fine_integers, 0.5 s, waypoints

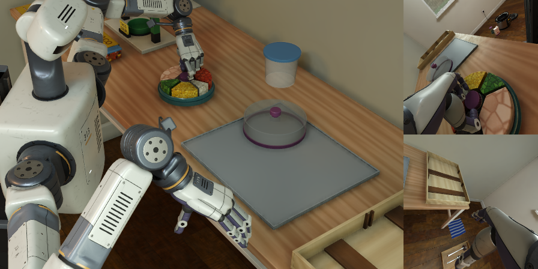R 437 -331 334, 0 0 -100, 100 0 0, 96, tips 15 -12 123, 21 106 124, 4 106 125, -13 107 122, -28 104 102. L 270 649 61, 1 -2 -100, -43 90 -3, 30, tips 16 -16 107, 16 -78 107, 6 -44 72, -10 -41 62, -22 -40 57. Base. Camera 507 -1153 1156, -8 80 -59, 100 10 -1
43744,-33133,33375,-22215,-22213,3,9600,1495,-1204,12306,2111,10565,12424,395,10633,12532,-1254,10669,12162,-2814,10436,10222,27013,64932,6074,-6920,30599,-395,3037,1552,-1552,10700,1594,-7785,10720,625,-4393,7196,-994,-4073,6246,-2163,-3954,5664,0,0,0

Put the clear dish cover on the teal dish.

43729,-33150,33374,-22214,-22213,0,9600,1492,-1200,12307,2112,10562,12425,393,10631,12533,-1256,10666,12164,-2814,10435,10224,26996,64936,8004,-6909,30595,-395,3094,1540,-1554,10674,1594,-7875,10817,626,-4364,7368,-991,-4040,6567,-2118,-3912,5950,0,1,1
